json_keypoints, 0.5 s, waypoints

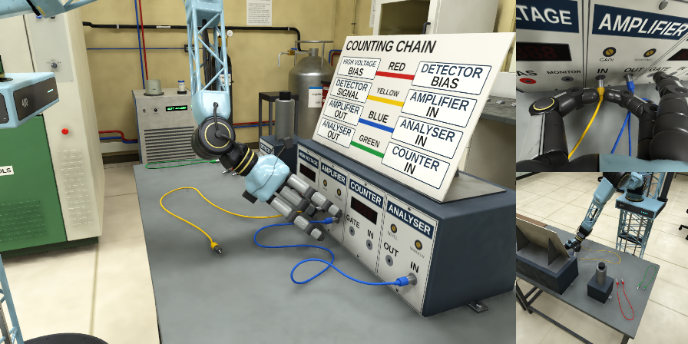R 761 -198 53, 78 -17 -61, -10 -98 15, 6, tips 0 -17 158, 30 95 176, 0 12 161, -30 95 176. Camera 442 -917 418, 24 91 -33, 97 -26 0
{"arm": {"points": [667.9, -178.4, 125.9, 762.1, -185.9, 50.9, 759.7, -211.1, 54.7], "thumb": [0.0, -17.0, 157.7], "index": [30.3, 95.0, 176.2], "middle": [0.0, 12.0, 160.8], "ring": [-30.3, 94.6, 176.5]}}

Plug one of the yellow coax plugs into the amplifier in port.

{"arm": {"points": [674.2, -181.8, 126.1, 768.3, -192.1, 51.7, 766.4, -211.7, 54.7], "thumb": [0.0, -1.9, 148.7], "index": [30.3, 96.0, 176.2], "middle": [0.0, -11.0, 145.8], "ring": [-30.3, 94.6, 175.8]}}
